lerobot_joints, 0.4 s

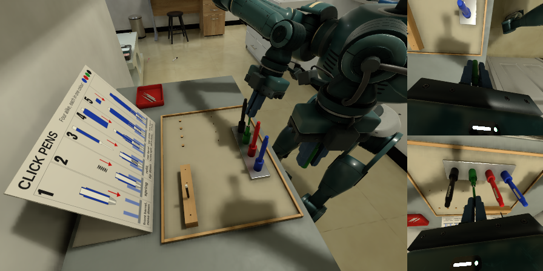R joints 118 34 -104 125 -89 80 -86, 398 -96 151, 34 -2 -94, 7 100 0, 5. L joints 104 33 -83 97 103 -102 123, 451 120 199, 1 0 -100, -84 54 0, 14. Torso joints 257. Base. Camera 737 210 503, -34 -61 -72, -85 52 -3
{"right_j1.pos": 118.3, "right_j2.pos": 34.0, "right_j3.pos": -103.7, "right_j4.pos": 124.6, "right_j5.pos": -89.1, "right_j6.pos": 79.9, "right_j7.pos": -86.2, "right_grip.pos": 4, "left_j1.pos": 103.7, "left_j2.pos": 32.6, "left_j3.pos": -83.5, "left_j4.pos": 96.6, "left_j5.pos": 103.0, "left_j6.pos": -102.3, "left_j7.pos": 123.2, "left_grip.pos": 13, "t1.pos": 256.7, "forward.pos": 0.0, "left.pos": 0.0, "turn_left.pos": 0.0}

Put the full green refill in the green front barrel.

{"right_j1.pos": 117.3, "right_j2.pos": 33.8, "right_j3.pos": -104.4, "right_j4.pos": 125.1, "right_j5.pos": -90.6, "right_j6.pos": 79.2, "right_j7.pos": -85.3, "right_grip.pos": 0, "left_j1.pos": 103.7, "left_j2.pos": 32.6, "left_j3.pos": -83.5, "left_j4.pos": 96.6, "left_j5.pos": 103.0, "left_j6.pos": -102.3, "left_j7.pos": 123.2, "left_grip.pos": 7, "t1.pos": 256.7, "forward.pos": 0.0, "left.pos": 0.0, "turn_left.pos": 0.0}
